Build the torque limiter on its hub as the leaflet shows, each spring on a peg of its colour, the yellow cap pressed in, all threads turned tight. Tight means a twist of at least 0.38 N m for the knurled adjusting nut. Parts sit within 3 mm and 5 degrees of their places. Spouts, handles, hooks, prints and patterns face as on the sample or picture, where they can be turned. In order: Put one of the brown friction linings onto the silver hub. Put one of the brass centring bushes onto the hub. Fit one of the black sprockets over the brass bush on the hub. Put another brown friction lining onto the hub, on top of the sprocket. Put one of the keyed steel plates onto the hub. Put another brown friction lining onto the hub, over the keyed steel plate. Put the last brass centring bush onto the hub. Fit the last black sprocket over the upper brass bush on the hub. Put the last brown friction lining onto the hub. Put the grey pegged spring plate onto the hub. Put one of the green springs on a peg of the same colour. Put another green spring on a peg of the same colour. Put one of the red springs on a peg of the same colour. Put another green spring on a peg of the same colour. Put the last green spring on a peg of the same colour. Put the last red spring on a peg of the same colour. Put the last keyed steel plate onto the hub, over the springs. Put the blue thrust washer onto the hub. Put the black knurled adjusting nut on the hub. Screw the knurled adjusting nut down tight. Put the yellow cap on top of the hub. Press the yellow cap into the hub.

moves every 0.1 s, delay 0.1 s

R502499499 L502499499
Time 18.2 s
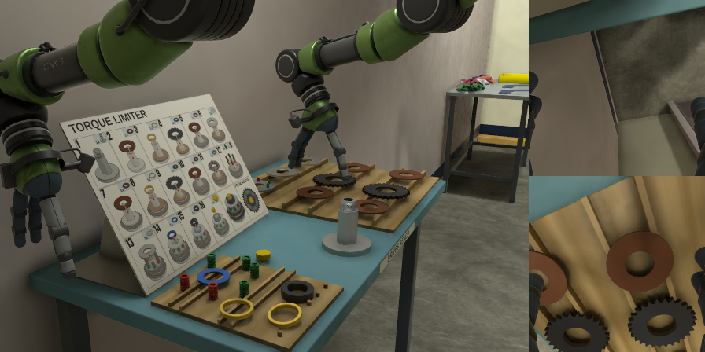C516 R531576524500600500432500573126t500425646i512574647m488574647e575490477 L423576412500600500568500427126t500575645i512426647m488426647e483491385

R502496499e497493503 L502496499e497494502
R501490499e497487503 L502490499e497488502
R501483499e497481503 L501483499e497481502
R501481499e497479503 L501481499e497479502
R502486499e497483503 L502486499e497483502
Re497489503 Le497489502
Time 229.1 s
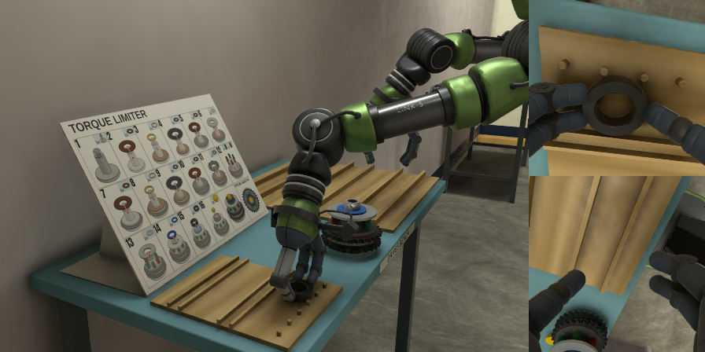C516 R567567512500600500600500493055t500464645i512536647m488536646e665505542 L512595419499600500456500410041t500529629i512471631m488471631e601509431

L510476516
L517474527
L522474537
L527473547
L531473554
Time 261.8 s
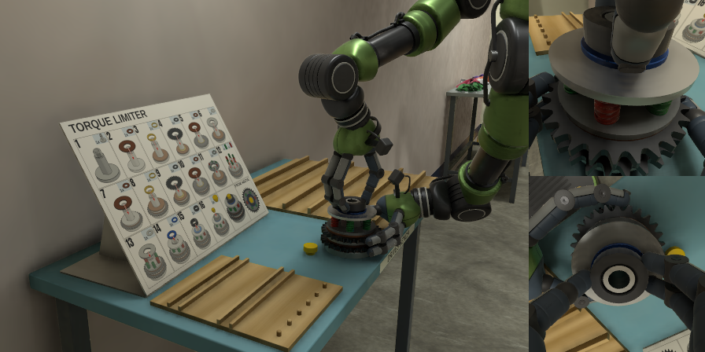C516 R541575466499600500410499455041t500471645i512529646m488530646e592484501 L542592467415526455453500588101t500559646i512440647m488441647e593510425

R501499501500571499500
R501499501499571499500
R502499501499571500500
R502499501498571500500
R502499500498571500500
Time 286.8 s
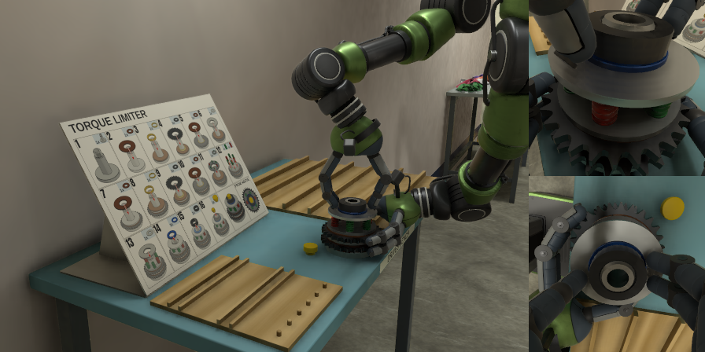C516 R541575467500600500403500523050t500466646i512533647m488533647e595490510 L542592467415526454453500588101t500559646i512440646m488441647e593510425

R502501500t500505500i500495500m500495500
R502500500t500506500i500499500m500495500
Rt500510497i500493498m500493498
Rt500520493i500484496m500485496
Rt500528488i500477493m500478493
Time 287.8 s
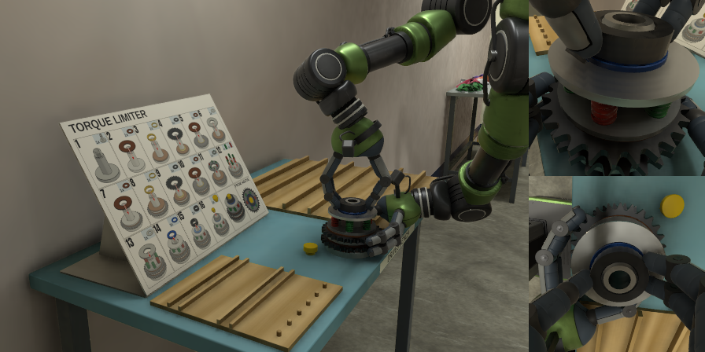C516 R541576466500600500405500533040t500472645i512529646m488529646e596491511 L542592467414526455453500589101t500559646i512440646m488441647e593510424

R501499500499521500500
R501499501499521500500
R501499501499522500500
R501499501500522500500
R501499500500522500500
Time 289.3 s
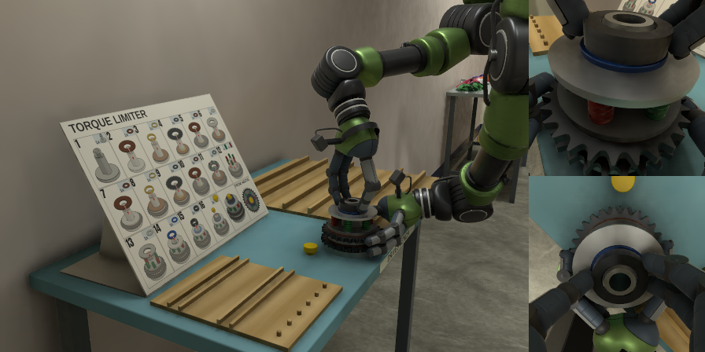C516 R540576466500600500458500591040t500473644i512528646m488531646e608501519 L542592467414526457455500589101t500559646i512440647m488441647e592510424

R503500501500522500500i500480494m500474492
R504500501500522500500
R505500501500523499500
R505500501500523499500
R506500501500523499500t500524491i500486495m500472491 Lm500514502
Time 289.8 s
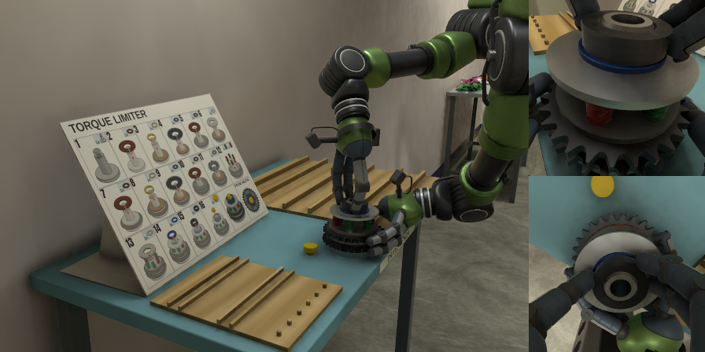C516 R539576466499600500488500599036t500474644i512523646m488532647e613503522 L542592467414526456455500589101t500558645i512439646m488440646e592510424

R507500501500522500500 L499499499
R507500500500522500500t500522492i500489496
R507500500500522499500
R507500500500523499500t500521493i500491497
R506500500500522499500t500519494m500473492 Lt500487502i500515502m500516502
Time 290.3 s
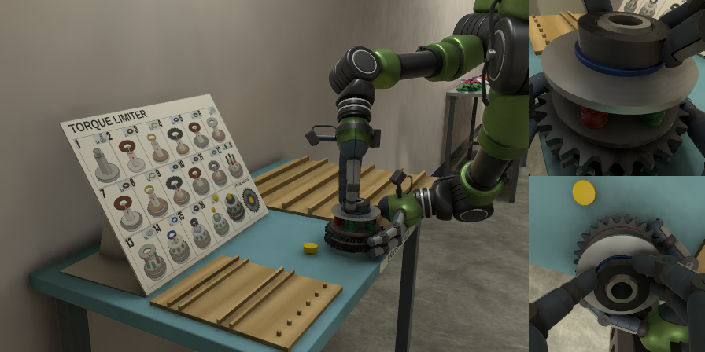C516 R539576466499600500517500599032t500476643i512519645m488531646e618505523 L542592467414526456454500589101t500557646i512438646m488439646e592510424

R507500500500522499500t500517495i500495498m500478495
R507500500500521499500i500494498m500480496
R507500499500521499500t500514495i500496498m500481496
R506500499500515500500t500511497i500497499m500483496 Lt500489501i500518502m500517501
Rt500507499i500499500m500484497
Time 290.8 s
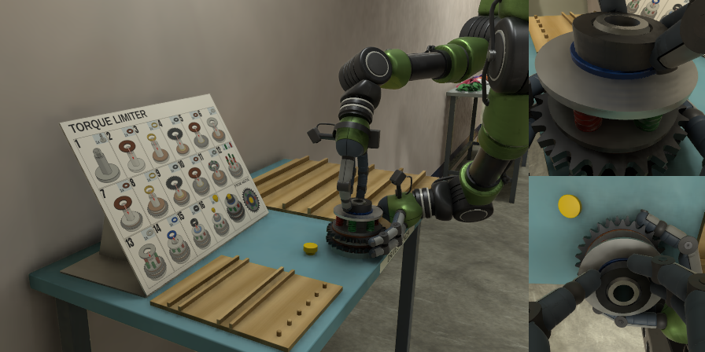C516 R539576467499600500541500591029t500479643i512517644m488532647e621507524 L542592467414525455454500589100t500555646i512437646m488439647e592510424

Rt500505499i500501500m500485497
Rt500505499i500502500m500486497
Rt500504499i500503501m500487498
Rt500503500i500504501
R507500498t500502499i500502500m500492499
R510500498t500501500i500499500m500499500
R512500498t500499500i500501500m500501500
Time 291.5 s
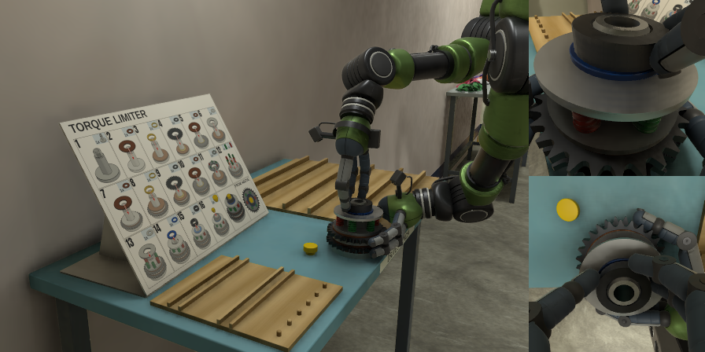C516 R539575467499600500545501589033t500476644i512518645m488535647e623507525 L542592466414525455454500589100t500555646i512437646m488438646e592510424

Rt500498500i500503500m500502500
Rt500496500i500504500m500503500
Rt500491500i500513500m500507499
R509501499500497498500t500489500i500519501m500509499
R508501499500490499500t500490501i500522501m500505500
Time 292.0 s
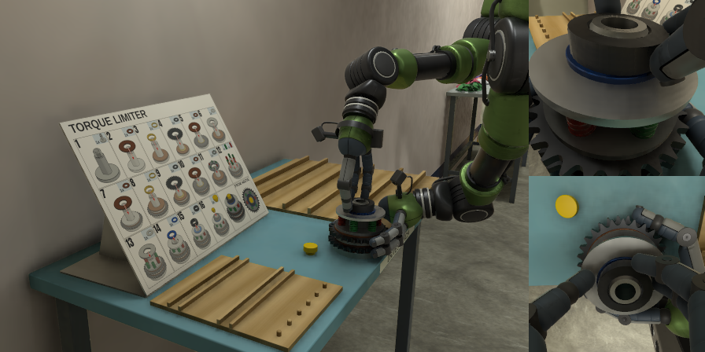C516 R541575466499600499545501589048t500468645i512526645m488541647e624507525 L542592466415525455453500588098t500554646i512436645m488440646e592510424

R506500500501482500500i500518501m500499500
R502500501501475500500i500507501m500495500
R501500501500476500500i500498500m500493499
R500499500500483500500i500495500m500495500
hold
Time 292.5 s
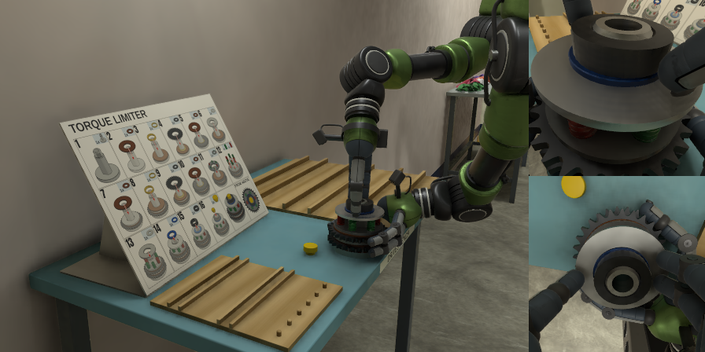C516 R542576466500600500520500598060t500463646i512540647m488538647e621507524 L542592466415525454453500588099t500556646i512438646m488441646e593510425

Rm500499500
hold
Ri500499500
R501500501t500503500i500497500m500497500
R503500502500500499500t500512500i500489500m500488500
R505500503501500498500i500488500
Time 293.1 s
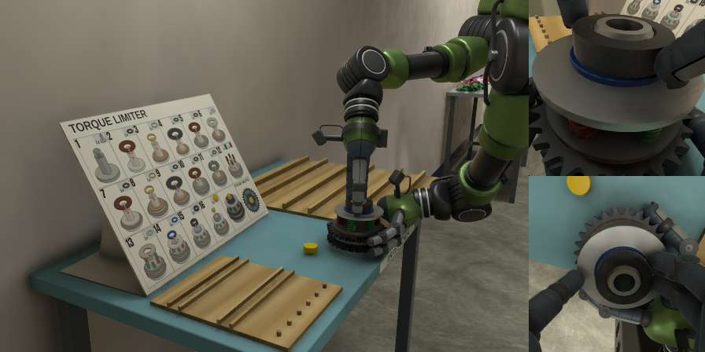C516 R542576466500600500516500599055t500464646i512536646m488536647e620506524 L542592467415525454453500588100t500556646i512439646m488440646e593510425

R505500503t500502500i500499500m500498500
Rt500506497i500495498m500493498
Rt500518492i500487496m500485495
Rt500528488i500479494m500478493
hold
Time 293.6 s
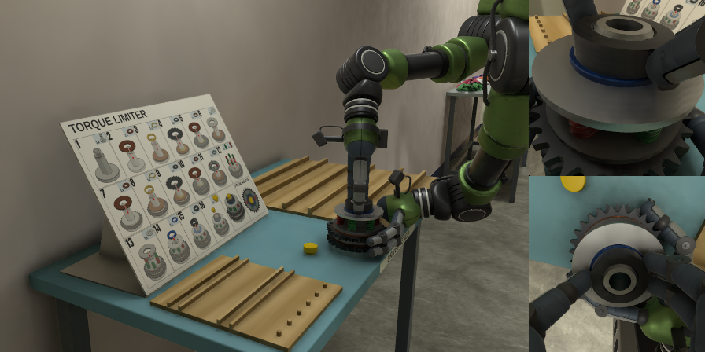C516 R543576466502600501516499599040t500473644i512529646m488531646e620506524 L542592467415525454453500588100t500556646i512439646m488440646e593510425

R503499500500501500500t500529489i500476493m500475493
R503499500500504500500m500474493
R503499500500508500500
R503499500500510500500
R503499500500512500500
R502499500499513500500 Lm500515501
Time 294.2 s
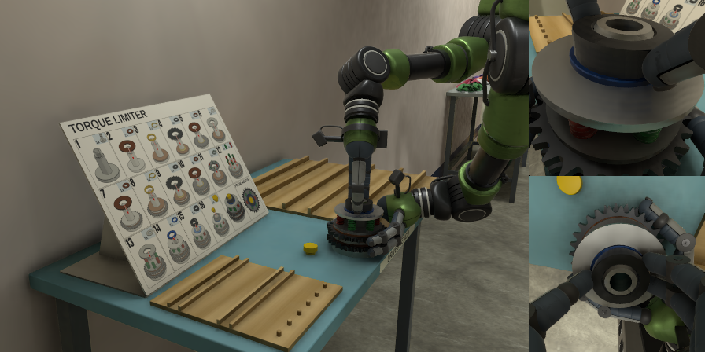C516 R543576467502600502523498597040t500473644i512529646m488531646e621506524 L542592467415525455453500588100t500556646i512439646m488440646e592510425

R502499500499513500500
R502499500499511500500
hold
hold
R503499499
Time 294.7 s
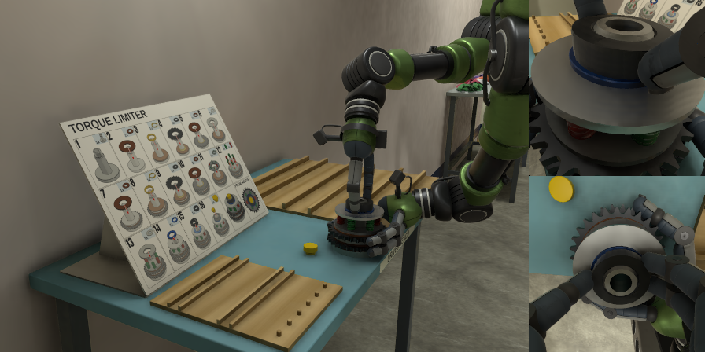C516 R543576467502600501533498594040t500473644i512528646m488532646e622507525 L542592467414525456455500589099t500556646i512439646m488441646e592510424

hold
hold
Rt500516495i500487497m500484496 L502499501t500493501i500509502m500508501
R503500499500503500500t500501500i500499500m500498500 Lt500499500i500501500m500501500
Rt500499500i500501500m500501500 Lt500501500i500499500m500499500
Rt500497500i500502500m500502500 L502499501t500503500i500498500m500497500
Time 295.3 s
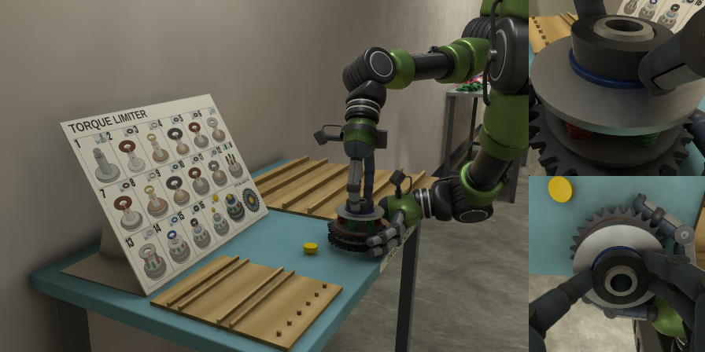C516 R543576467502600501535498594043t500472644i512530646m488534647e623507525 L542592467414525456454500589102t500558645i512437646m488439646e592510424

R502498500t500497500i500502500m500502500 L503498501t500504500i500497500m500497500
R502494500 L504498501t500509500i500494500m500494500
R501486500500502500500i500501500 L506498502t500514500i500489500m500489500
R499479500500504500500 L507498502t500511500i500493501m500492500
R488475497500508501500m500499500 L510497505i500497501m500496500
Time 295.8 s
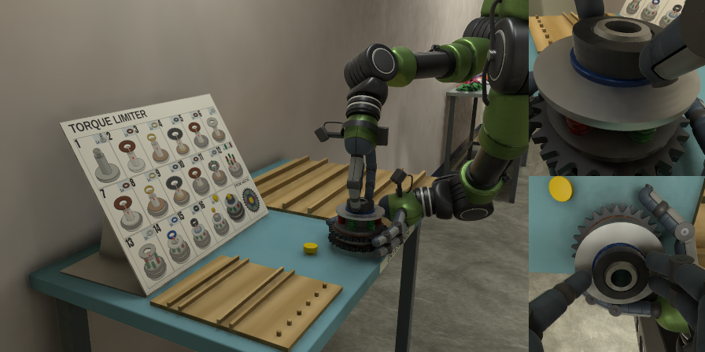C516 R543573466502600501537498593047t500469644i512532646m488535647e623507525 L543592467415526455453500588126t500571646i512426646m488428646e592510425

R476477493500513501500t500498501 L514495507i500502501
R459485488500518501500t500497501i500501500 L523493513
R449497485500522501500t500497501m500499500 L531490517
R450516485499524501500t500497501 L540488522
R459533488499524501500 L544486525
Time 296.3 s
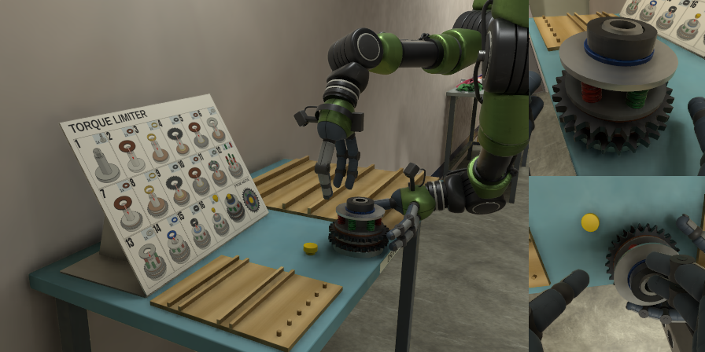C516 R527569462502600501559498581050t500466645i512533646m488534647e612502518 L553589472415526455453500588126t500573646i512428647m488427646e590510428

R475543493499521501500 L544486525
R489543497500518502500 L541488523
R498537500500514502500 L533490518
R501528500500510502500 L525492513
R501517500500506501500 L515495508
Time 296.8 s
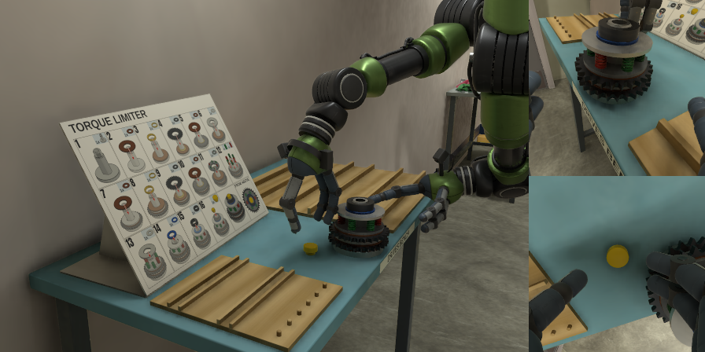C516 R520584461501600500576499565051t500465646i512533646m488534647e603497513 L567585480415525455453500588126t500573646i512428647m488427646e591511436

hold
hold
Rm500502500
hold
hold
R504501500499500501500t500505500i500496501m500495500
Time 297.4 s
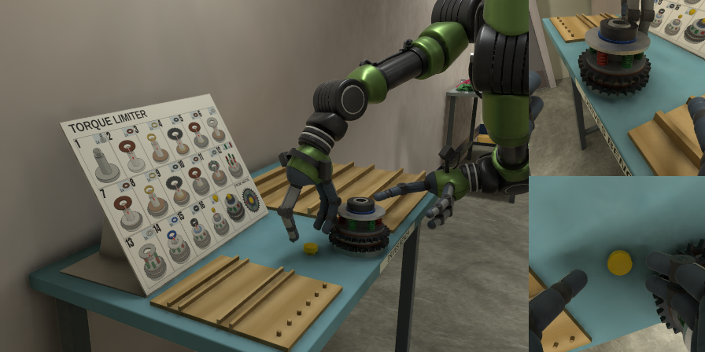C516 R520587460501600500579499562050t500465646i512533646m488532647e601495511 L570584481415526454453500588126t500573646i512428647m488427646e592511438

R505503500
R504507500t500505500i500496500m500495500
R503510500500500501500t500505500i500495500m500496500
R502513500t500502500i500498500m500499500
R502514500t500509498i500493499m500494499
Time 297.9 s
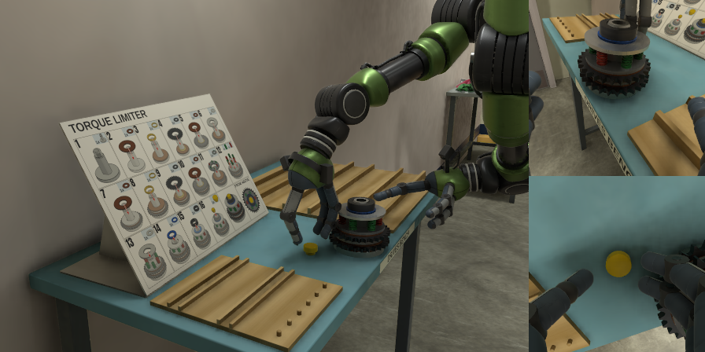C516 R521589460500600500579500562038t500471646i512528647m488525647e601495511 L570584481415526454453500588126t500573646i512428647m488427646e592511438

R503513501t500518494i500486496m500487496
R504512502t500523492i500482495m500484495
R503507501t500496502i500501501m500507502
Rm500514504
Rt500483505i500511503m500516504
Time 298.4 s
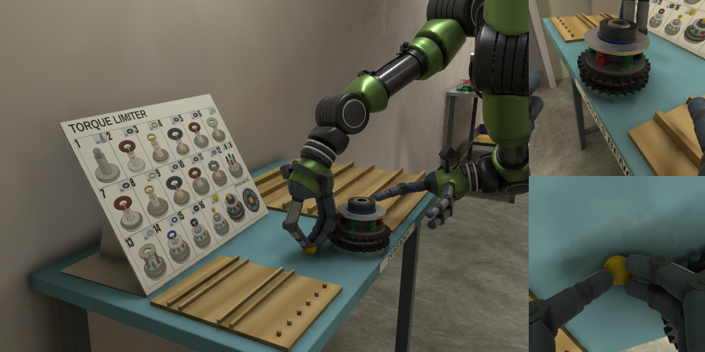C516 R521593460500600500579501562014t500485642i512517645m488515644e598492509 L570584481415526454453500588126t500573646i512428647m488427646e592511438

Rt500491502i500505501m500515503
Rt500498500m500512502
hold
Rt500504499i500497500m500500501
R503501501t500505500i500495500m500495500
R503502501t500505500m500493499
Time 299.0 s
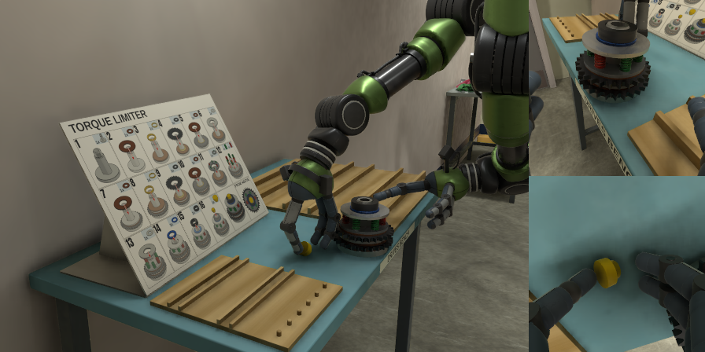C516 R521593460500600500579500562034t500474645i512524646m488526647e598491509 L569584481415526454453500588126t500573646i512428647m488427646e592511438

Rt500504500i500495500m500493499
Rt500499500i500495500m500493499
Ri500495500m500494500
Ri500495500m500495500
Ri500495500m500495500
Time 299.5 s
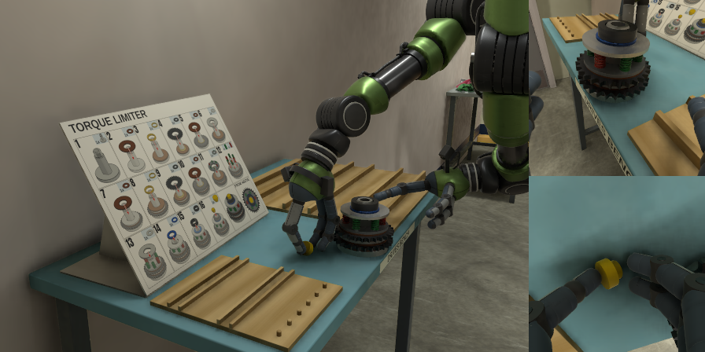C516 R521594460500600500579500562022t500477645i512517646m488517647e597491509 L570584481415526454453500588126t500573646i512428647m488427646e592511438

Ri500495500m500495500
R502499501i500499500m500499500
R502497501t500504499i500499499m500498499
R501493500t500507498i500498498m500497498
R501487500500499500500i500497498
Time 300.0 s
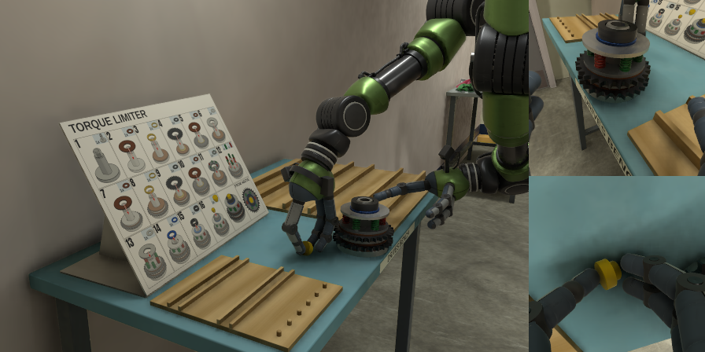C516 R521594460500600500579500562018t500477645i512512646m488512647e598492509 L570584481415526454453500588126t500573646i512428647m488427646e592511438

R501478500500498500500t500505499i500497499m500497499
R502470501500497500500t500499502i500501502m500500502
R507460502500496500500t500501502i500500502m500500502
R513452504500495500500t500502501m500501501
R524447508500494500500t500504500
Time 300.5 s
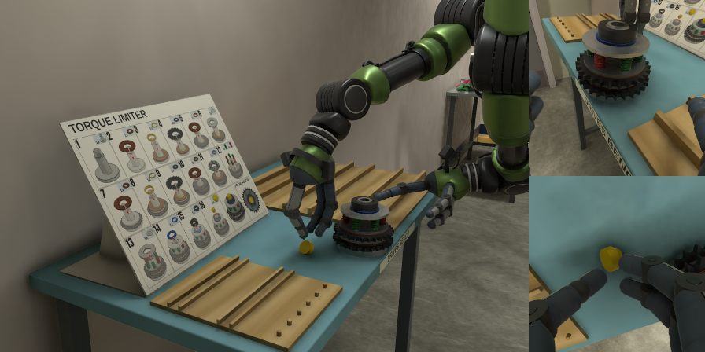C516 R521585460500600500577500564011t500482645i512511646m488510647e604497513 L570584481415526454453500588126t500573646i512428647m488427646e592511438

R535446512500493500500t500505500
R543450514500493500500t500504500
R545457515500494500500t500501499i500498499m500498499
R542474513500495500500t500506497i500494498m500494498
R535493511500495499500t500501500i500499500m500499500
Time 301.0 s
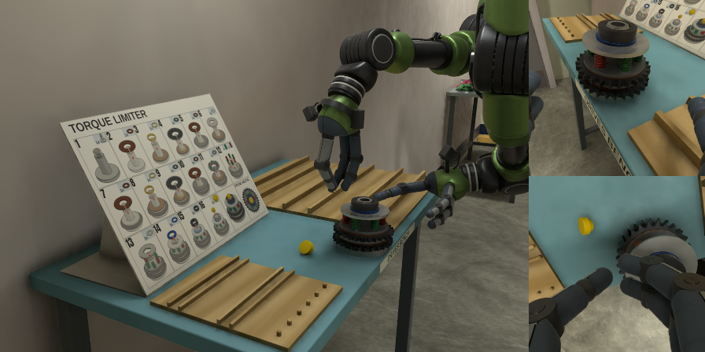C516 R536563465499600499570501571004t500488645i512509646m488509646e624507524 L570584481415526454453500588126t500573646i512428647m488427646e592511438

R524508507501496499500t500505499i500497499m500497499
R513515504t500508497i500495498m500495498
R506513501500498500500t500499501i500503501m500503501
R502508500500499500500
hold
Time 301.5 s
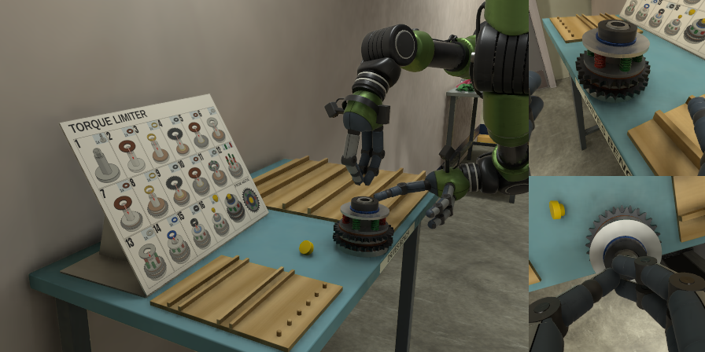C516 R544565467500600500567500574000t500494643i512505645m488505645e628509527 L570584481415526454453500588126t500573646i512428647m488427646e592511438

hold
hold
R498494500500498500500t500496500i500504500m500504500
R493491499500496500500t500488500i500512500m500512500
R482497497500494500500t500486500i500514500m500515500
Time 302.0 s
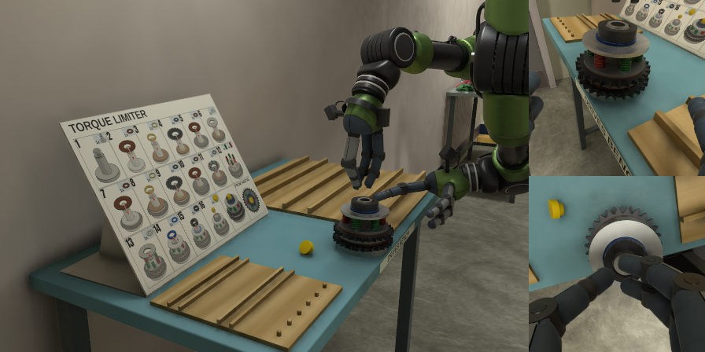C516 R543565467500600500566500575006t500488645i512511647m488511646e628509527 L570584481415526454453500588126t500573646i512428647m488427646e592511438

R472509495500492500500i500512500
R462523494500490500500t500494500
R456532494500488500500
R457539494500487500500
R461542495500487500500
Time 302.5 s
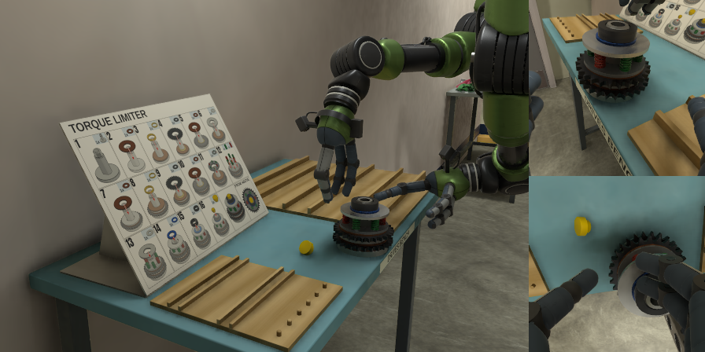C516 R528574465500600500554500584033t500475645i512525647m488525647e612503520 L570584481415526454453500588126t500573646i512428647m488427646e592511438

R472542496499488501500
R482539498499490501500
R493533500500492501500
R498525501500495500500
R501515501500497500500
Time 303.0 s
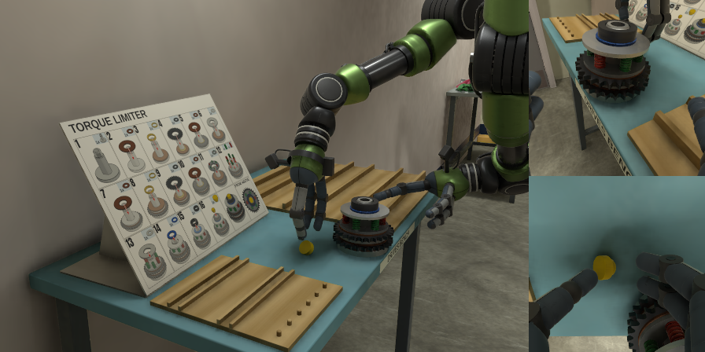C516 R520588464500600500542500591033t500475645i512525647m488525647e597493514 L569584481415526454453500588126t500573646i512428647m488427646e592511438

R501507501
hold
hold
hold
hold
R503499501
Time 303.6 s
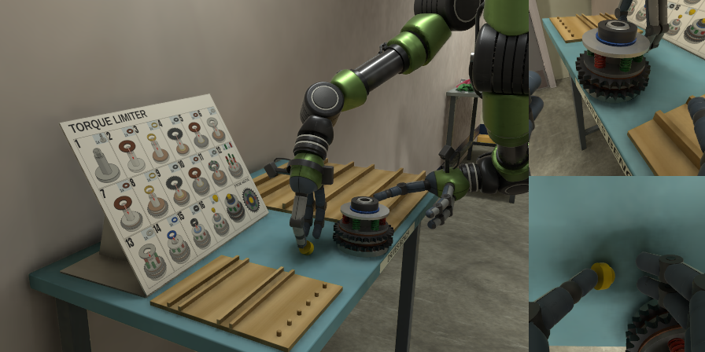C516 R520591464500600500541500591033t500475645i512525647m488525647e592489512 L570584481415526454453500588126t500573646i512428647m488427646e592511438

R504499502
R505500503
R505499504
R504499504
R504499504
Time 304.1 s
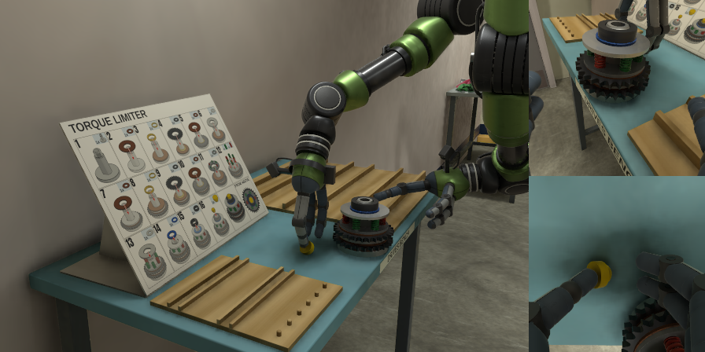C516 R521591465500600500541500591033t500475645i512525647m488525647e595491514 L570584481415526454453500588126t500573646i512428647m488427646e592511438

R505500504
R505499503
R505499503
R504499503
R503498503
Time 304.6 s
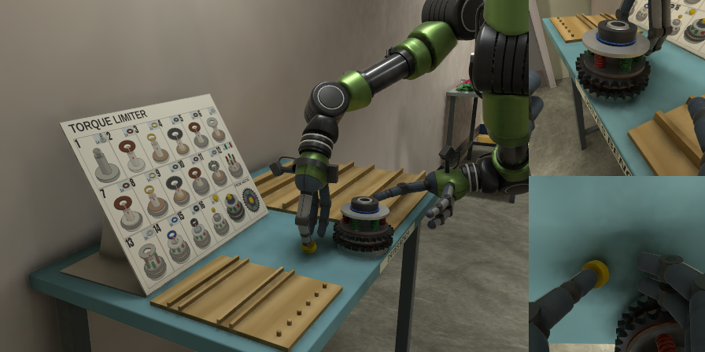C516 R522591466500600500541500591033t500474645i512525647m488525647e598494515 L570584481415526454453500588126t500573646i512428647m488427646e592511438

R502497501
R500497496
R500497490
R499497486
R499498486
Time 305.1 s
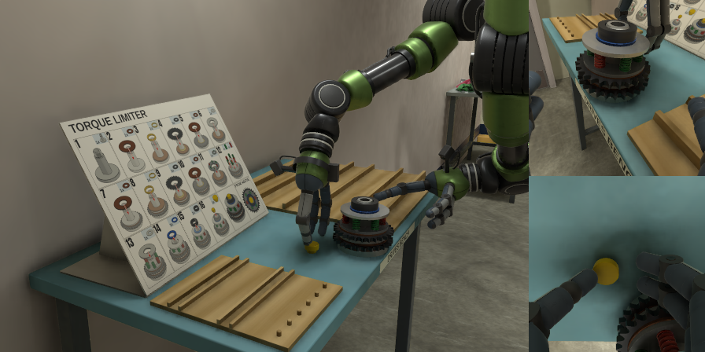C516 R522590465500600500541500591033t500474645i512525647m488525647e598494515 L570584481415526454453500588126t500573646i512428647m488427646e592511438

R499499490
R500499495
hold
hold
R502501502
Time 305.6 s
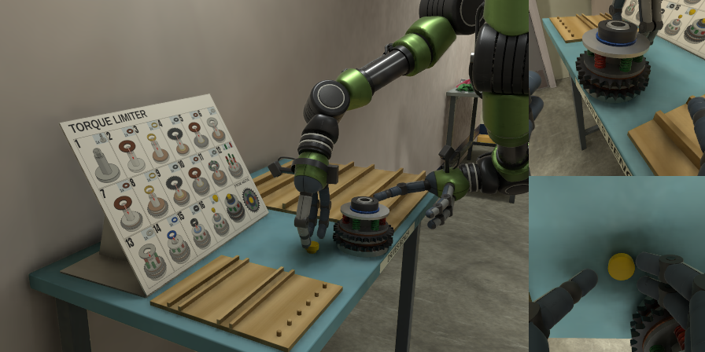C516 R521590461500600500541500591033t500474645i512525647m488525647e595491512 L570584481415526454453500588126t500573646i512428647m488427646e592511438

R502504502
R502506502
R501507501500500501500
R501507501
R501507500
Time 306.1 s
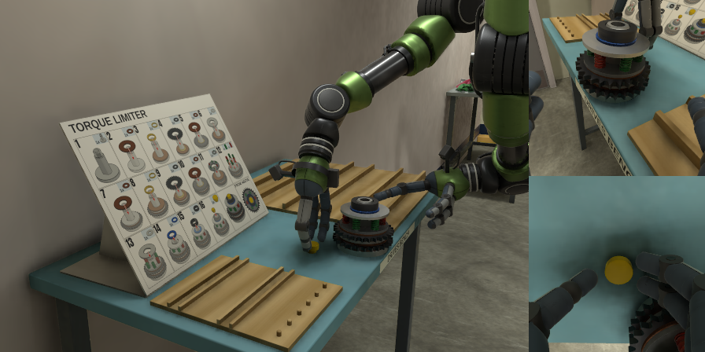C516 R522592462500600500541500591033t500474645i512525647m488525647e594490511 L570584481415526454453500588126t500573646i512428647m488427646e592511438

hold
R501502500
hold
hold
hold
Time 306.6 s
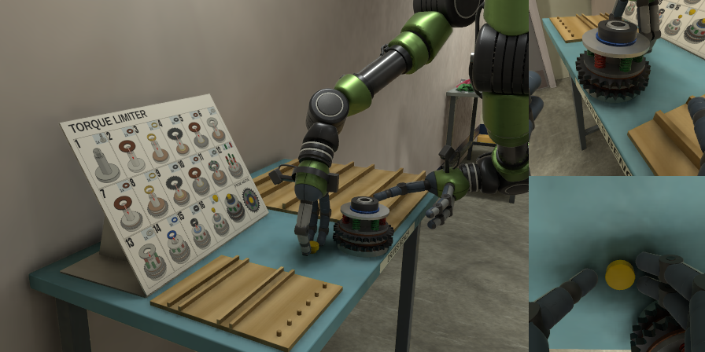C516 R522594462500600500541500591033t500474645i512525647m488525647e591487510 L570584481415526454453500588126t500573646i512428647m488427646e592511438

Rt500503500i500496500m500496500
R501500501t500504500i500495500m500495500
Rt500504500i500495500
Rt500504500i500495500m500495500
Rt500504500i500495500m500495500
Rt500504500i500495500m500495500
Rt500504500i500495500m500495500
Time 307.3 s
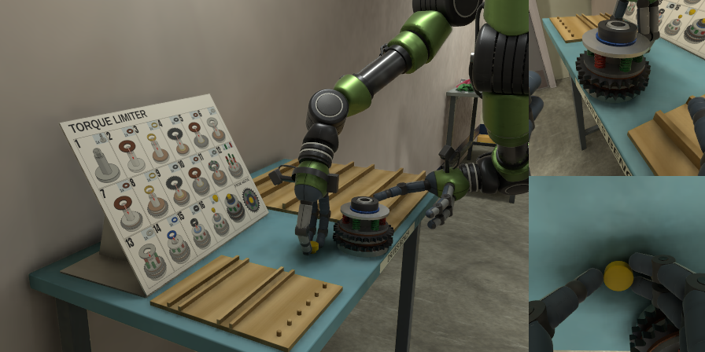C516 R521594462500600500541500591021t500480645i512518647m488519647e591487510 L570584481415526454453500588126t500573646i512428647m488427646e592511438

Rt500499500i500495500m500500499
Rt500502499i500498499m500497499
R502498500t500508497i500495498m500494498
R501493500t500513495i500493496m500491497
R501486500t500510497i500494498m500493498
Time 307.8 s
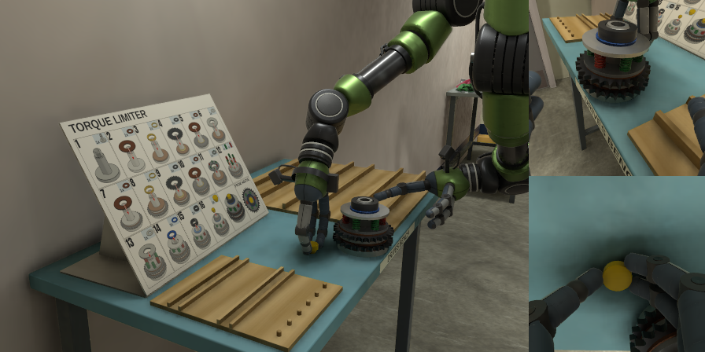C516 R521594462500600500541500591018t500481645i512515647m488517646e591487510 L570584481415526454453500588126t500573646i512428647m488427646e592511438

R502477501
R503468501500501500500t500508498
R509458502
R516451504500502500500
R528447507t500509497i500492497m500491497
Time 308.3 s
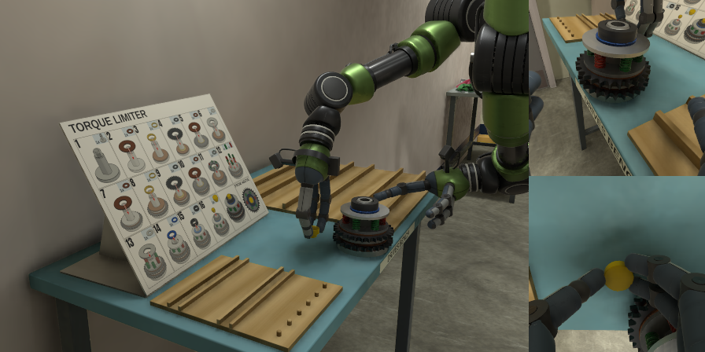C516 R523583462500600500541500591017t500482645i512515647m488517647e604498516 L570584481415526454453500588126t500573646i512428647m488427646e592511438

R538446510500502500500t500510496i500491497m500490497
R546450512500502500500t500511495i500490496m500489496
R548459513
R544477511500502499500t500511496
R537495509
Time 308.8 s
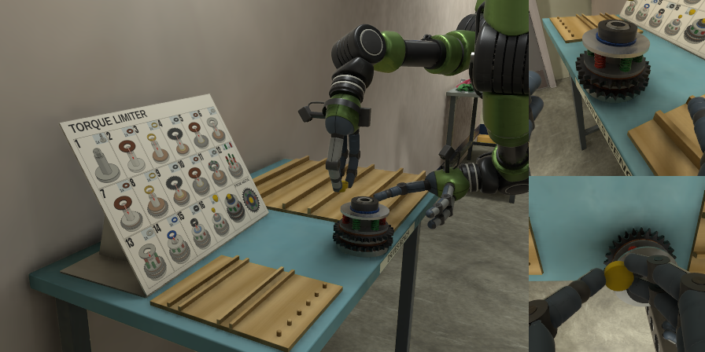C516 R538563466499600499544501590016t500483644i512515646m488516647e623507525 L570584481415526454453500588126t500573646i512428647m488427646e592511438

R524509506
R513516503
R505513501
hold
hold
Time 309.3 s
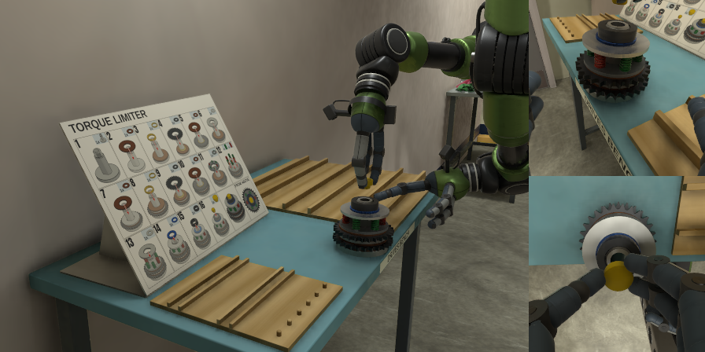C516 R546566467500600499545500589016t500482644i512515646m488516646e628509528 L570584481415526454453500588126t500573646i512428647m488427646e592511438

hold
hold
R501503500
R501505500
R501507500
R501507500
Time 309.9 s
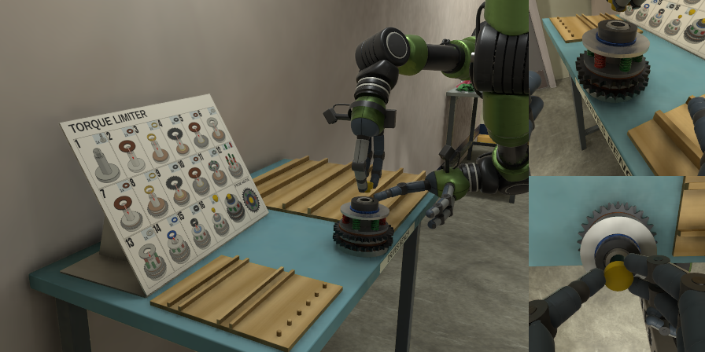C516 R546568468500600500545500589016t500482644i512515646m488516646e628509528 L570584481415526454453500588126t500573646i512428647m488427646e592511438

R501508500
R501508500
R501507500
R501506500
hold
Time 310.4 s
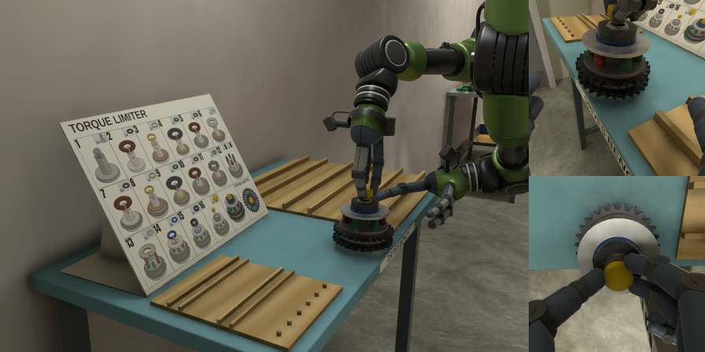C516 R546571467500600499545500589016t500482644i512515646m488516646e628509527 L570584481415526454453500588126t500573646i512428647m488427646e592511438

hold
Rt500509497i500492497m500491497
Rt500507498i500494498m500493498
hold
hold
R501501500t500504499i500497499m500496499
